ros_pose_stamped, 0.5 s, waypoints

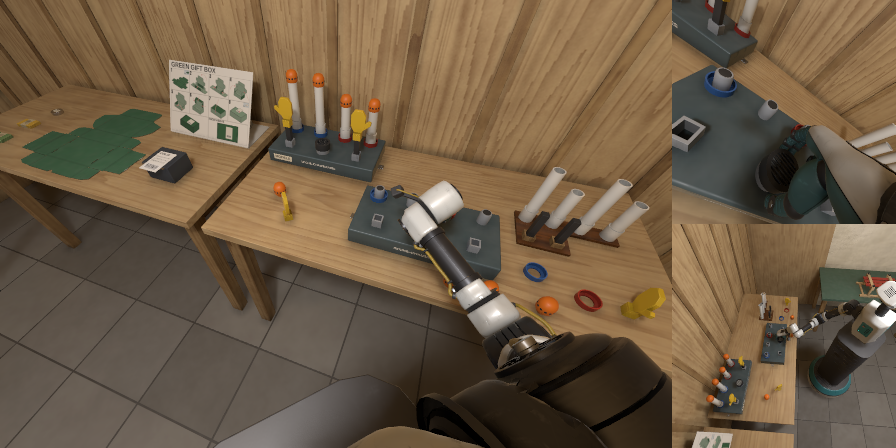R 444 -502 101, -1 -1 -100, 62 -78 0, 61, tips 15 8 124, 24 85 126, 7 85 125, -10 40 62, -22 40 57. Base. Head -25 48. Camera 65 -38 721, 60 -28 -75, -42 -91 0
pose: {position: {x: 0.4436, y: -0.5021, z: 0.1012}, orientation: {x: 0.944, y: 0.329, z: -0.004, w: 0.002}}
gripper: {position: 0.0615}
thumb: {thumb_x: 0.0153, thumb_y: 0.0084, thumb_z: 0.1245}
index: {index_x: 0.0241, index_y: 0.0850, index_z: 0.1257}
middle: {middle_x: 0.0069, middle_y: 0.0848, middle_z: 0.1255}
ring: {ring_x: -0.0102, ring_y: 0.0405, ring_z: 0.0619}
little: {little_x: -0.0217, little_y: 0.0395, little_z: 0.0572}
base: {forward: 0.0000, left: 0.0000, turn_left: 0.000}
head: {pan: -0.435, tilt: 0.839}

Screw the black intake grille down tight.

pose: {position: {x: 0.4441, y: -0.5018, z: 0.1012}, orientation: {x: 0.694, y: 0.720, z: 0.000, w: -0.001}}
gripper: {position: 0.0608}
thumb: {thumb_x: 0.0154, thumb_y: 0.0087, thumb_z: 0.1245}
index: {index_x: 0.0249, index_y: 0.0845, index_z: 0.1257}
middle: {middle_x: 0.0059, middle_y: 0.0845, middle_z: 0.1254}
ring: {ring_x: -0.0102, ring_y: 0.0393, ring_z: 0.0653}
little: {little_x: -0.0218, little_y: 0.0395, little_z: 0.0586}
base: {forward: 0.0001, left: 0.0001, turn_left: 0.000}
